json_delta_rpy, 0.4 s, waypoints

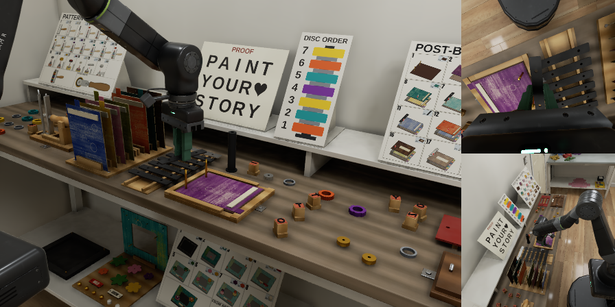R 532 -179 87, 0 0 -100, 36 93 0, 21. Base. Camera -243 -716 462, 82 43 -37, 47 -88 2

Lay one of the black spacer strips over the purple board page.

{"arm": {"position": {"x": 10.3, "y": -14.9, "z": -8.0}, "rotation": {"roll": -0.2, "pitch": -0.2, "yaw": 15.5}, "grip": 0.00}, "base": {"forward": 0.2, "left": -0.2, "turn_left": 0.0}}
